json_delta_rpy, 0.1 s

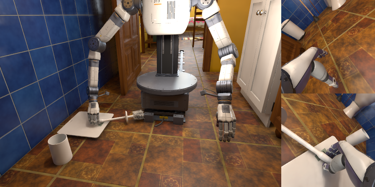R 322 -447 40, 0 0 -100, 92 39 0, 28, tips 15 25 125, 21 68 125, 4 69 125, -13 69 122, -28 71 109. L 492 311 162, 0 0 -100, -100 0 0, 96, tips 15 12 123, 21 -106 124, 4 -106 125, -13 -107 122, -28 -104 102. Base. Camera 1279 113 702, -89 -22 -40, -22 97 -5

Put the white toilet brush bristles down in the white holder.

{"right": {"grip": 0.23, "thumb": {"thumb_x": 0.1, "thumb_y": 5.9, "thumb_z": -0.1}, "index": {"index_x": 0.0, "index_y": -5.1, "index_z": 0.0}, "middle": {"middle_x": 0.0, "middle_y": -4.1, "middle_z": 0.0}, "ring": {"ring_x": 0.0, "ring_y": -5.9, "ring_z": 0.0}, "little": {"little_x": 0.0, "little_y": -5.2, "little_z": 0.0}}}
